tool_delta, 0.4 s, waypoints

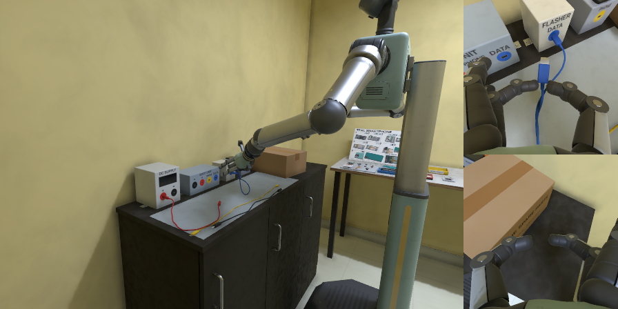R 451 208 1619, -76 61 24, 14 -21 97, 21, tips 0 -20 129, 23 102 129, 0 18 131, -23 103 129. L 28 316 1176, -32 64 70, 92 4 38, 9, tips 0 17 129, 23 -77 145, 0 -10 132, -23 -80 144. Base. Camera 1270, 0 20 98, 100 -1 0

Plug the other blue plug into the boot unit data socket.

R500500500500500500501t500500500i500500500m500499500r500500500 L496474506522483478491t500489493i500500501m500518488r500503501 B500500500
